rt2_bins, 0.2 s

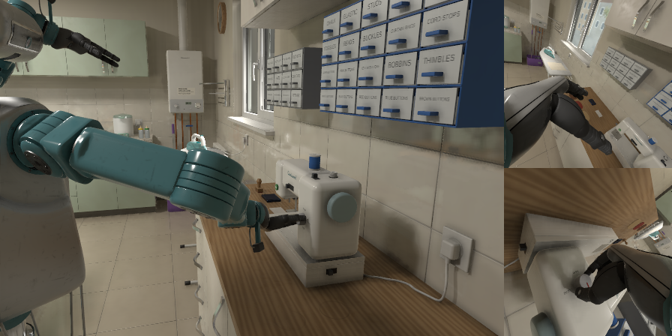R 511 -511 168, 70 -71 0, 61 60 -51, 15, tips 15 25 124, 16 67 125, 7 44 70. L 381 43 601, 40 -79 -47, -87 -49 8, 96, tips 15 12 123, 21 -106 124, 4 -106 125. Camera -305 -847 503, 84 50 -21, 51 -86 0

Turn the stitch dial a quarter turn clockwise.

0 128 127 128 166 90 124 255 128 128 128 128 128 128 128 128 127 128 128 128 128 128 128 0 128 128 128 128 128 128 128 128 128
